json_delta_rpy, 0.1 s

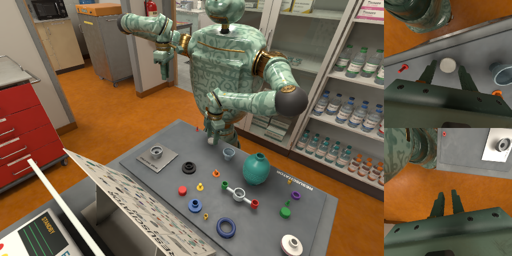R 333 -149 271, 0 0 -100, 94 34 0, 18. L 320 132 37, 1 0 -100, 49 87 0, 53. Base. Camera 925 489 625, -62 -49 -61, -63 77 2

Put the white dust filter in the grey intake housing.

{"left": {"position": {"x": -0.1, "y": 0.1, "z": -0.9}}}
